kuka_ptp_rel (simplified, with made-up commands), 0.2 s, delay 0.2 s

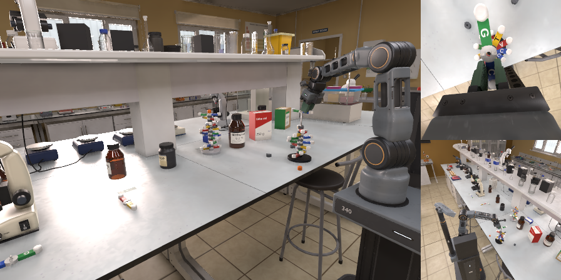R joints 107 0 104 6 52 -15, -60 -434 1179, -4 -42 -91, -100 10 0, 17. Torso joints 521. Base. Camera 972 378 1369, -48 -84 -26, -86 50 -5

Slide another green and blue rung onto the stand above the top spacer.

PTP_REL {A1 -0.01, A2 0.15, A3 0.54, A4 0.06, A5 -0.69, A6 -0.09}
GRIP(0.0)
